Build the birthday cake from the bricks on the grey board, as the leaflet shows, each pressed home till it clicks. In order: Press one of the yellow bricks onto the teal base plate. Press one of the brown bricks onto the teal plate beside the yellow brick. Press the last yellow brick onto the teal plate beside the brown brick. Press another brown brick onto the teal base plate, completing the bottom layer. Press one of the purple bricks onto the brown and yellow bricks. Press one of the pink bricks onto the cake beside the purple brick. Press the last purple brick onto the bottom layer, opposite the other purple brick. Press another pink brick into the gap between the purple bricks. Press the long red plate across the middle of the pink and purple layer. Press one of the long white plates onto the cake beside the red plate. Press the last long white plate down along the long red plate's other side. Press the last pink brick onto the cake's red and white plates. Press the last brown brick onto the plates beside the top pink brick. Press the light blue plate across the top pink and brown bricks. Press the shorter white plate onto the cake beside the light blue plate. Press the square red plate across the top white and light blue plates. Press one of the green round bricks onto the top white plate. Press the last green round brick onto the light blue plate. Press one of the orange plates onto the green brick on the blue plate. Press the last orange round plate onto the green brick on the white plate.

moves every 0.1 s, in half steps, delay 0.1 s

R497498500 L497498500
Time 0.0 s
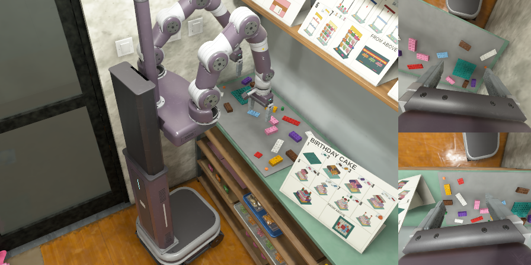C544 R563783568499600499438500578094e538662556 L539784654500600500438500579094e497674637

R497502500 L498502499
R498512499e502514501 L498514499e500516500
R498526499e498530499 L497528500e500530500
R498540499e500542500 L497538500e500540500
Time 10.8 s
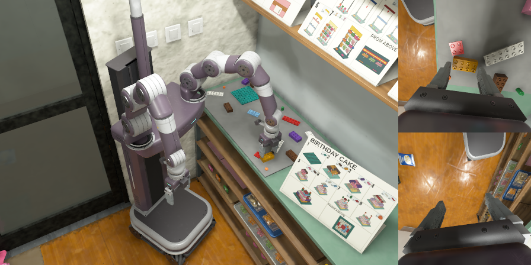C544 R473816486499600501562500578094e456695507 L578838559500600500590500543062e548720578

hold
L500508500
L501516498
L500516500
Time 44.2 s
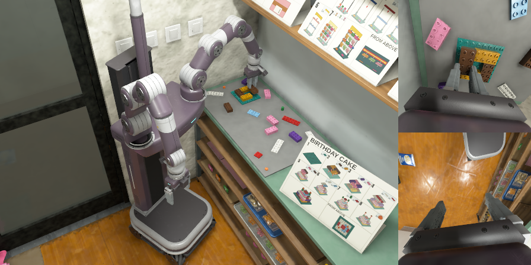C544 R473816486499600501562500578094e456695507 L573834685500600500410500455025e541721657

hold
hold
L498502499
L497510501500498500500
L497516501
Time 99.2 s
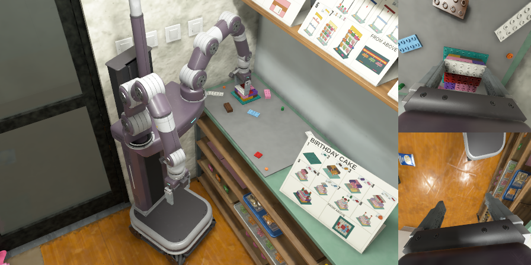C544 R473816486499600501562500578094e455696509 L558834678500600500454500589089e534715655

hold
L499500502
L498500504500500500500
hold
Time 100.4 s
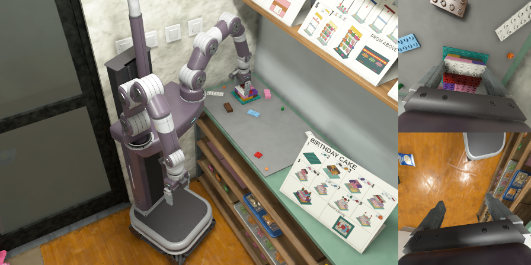C544 R473817485499600501562500578094e455696509 L558835678501600500454500589089e535716656

hold
hold
hold
L498514499
L498502499500500500510
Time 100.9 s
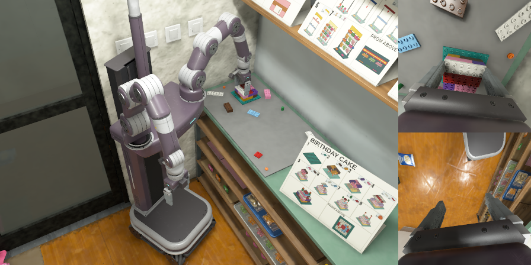C544 R472817485500600501562500578094e455696509 L558835678501600500454500589089e535717656

L498498499
hold
hold
hold
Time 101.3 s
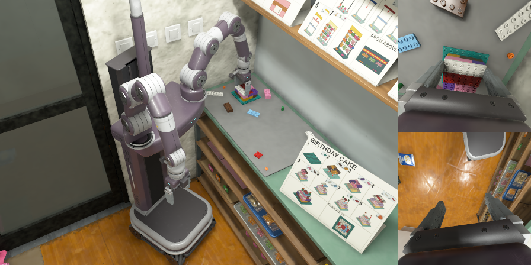C544 R473816486499600501562500578094e455696509 L559835679501600500454500589094e534716656

hold
hold
L498482499
L494466500500496500500
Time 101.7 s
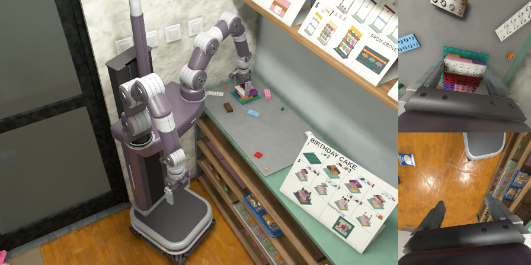C544 R473816486499600501562500578094e455696509 L558834678501600500454500589094e534715655

L475466503500484500500
L454478507500470500500
L429492514500454500500
L411504517499442502500
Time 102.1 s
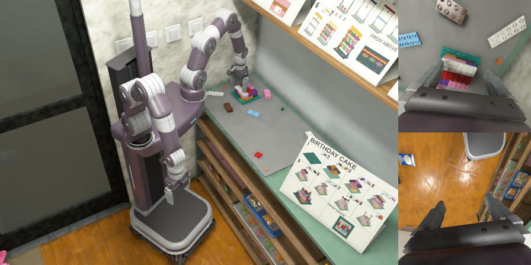C544 R473816486499600501562500578094e455696509 L552829680501600500440500580094e529711655

L404514517499438502500
L404518517500438500500
L411522516500442500500
L421526513499448502500
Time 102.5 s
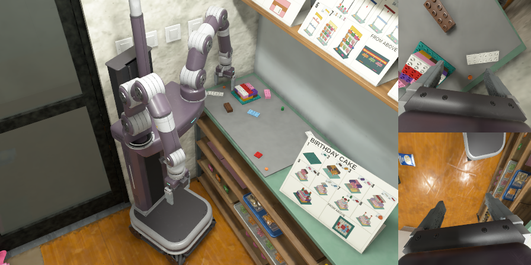C544 R473816486499600501562500578094e455696509 L532832684501600500411501545094e519710660

L440528510501460503500
L458528509502472501500
L479520504
L493510501
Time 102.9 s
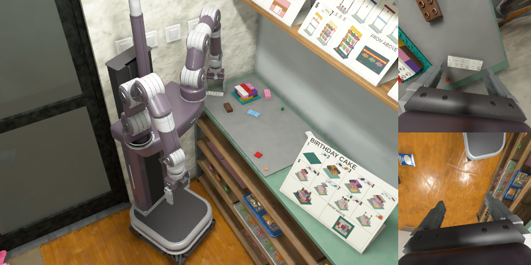C544 R473816486499600501562500578094e455696509 L520838686501600500402501520094e512713666

hold
hold
L499498497500500500500
hold
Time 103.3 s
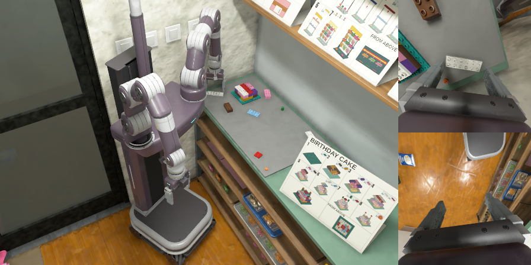C544 R473816486499600501562500578094e455696509 L520839686500600500402500520094e512715667

hold
L502512501500498500500
L504526502
L504530500
L501526498
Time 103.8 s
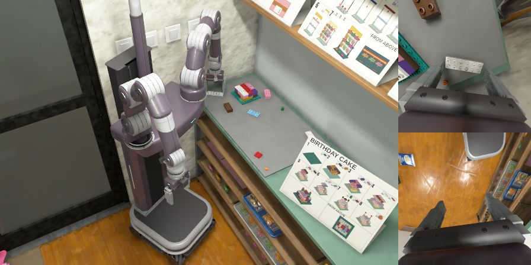C544 R473816486499600501562500578094e455696509 L521843686500600500402500519094e513719669

L498516499
L498506499500500500496
L499502497
L501502498
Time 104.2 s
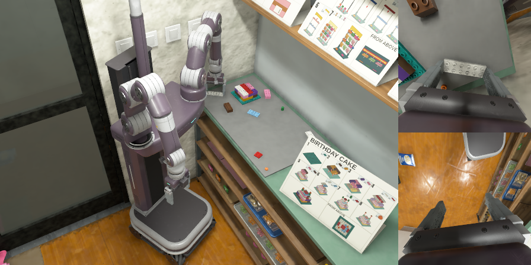C544 R473816486499600501562500578094e455696509 L521846686500600500402500519090e514721670

L500502500
hold
hold
L500502500500500500487
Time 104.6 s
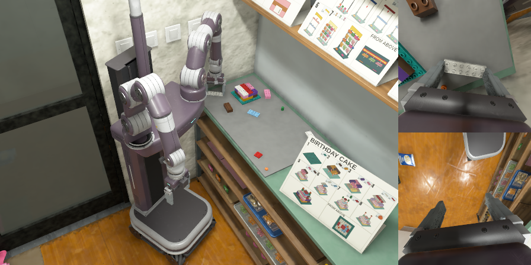C544 R473816486499600501562500578094e455696509 L521846686500600500402500519090e514721670

hold
hold
hold
hold
hold
